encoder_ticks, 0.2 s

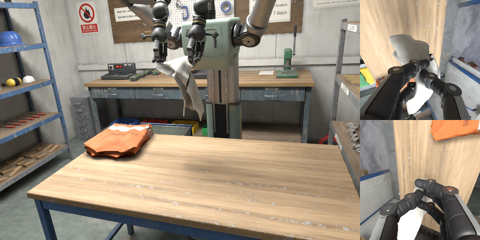R joints 143 31 -108 125 -69 20 -12, 477 -90 1290, 38 8 -92, -88 -27 -38, 0, tips 0 -3 142, 23 0 143, 0 14 149, -23 -1 143. L joints 141 32 -106 124 -71 19 6, 479 90 1290, 38 -9 -92, 93 3 37, 0, tips 0 8 144, 23 7 143, 0 -10 149, -23 4 145. Torso joints 847. Base. Camera 1579 657 1449, -81 -48 -33, -49 87 -8
3670,2398,823,3467,1262,2274,1917,0,0,-3,142,23,0,143,0,14,149,-23,-1,143,3649,2408,843,3463,1244,2267,2111,0,0,8,144,23,7,143,0,-10,149,-23,4,145,847,0,0,2048

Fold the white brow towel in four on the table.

3671,2399,823,3468,1261,2275,1918,0,0,5,138,23,0,143,0,0,143,-23,0,143,3650,2408,844,3465,1244,2267,2112,0,0,-7,137,23,8,143,0,6,142,-23,8,142,847,0,0,2048
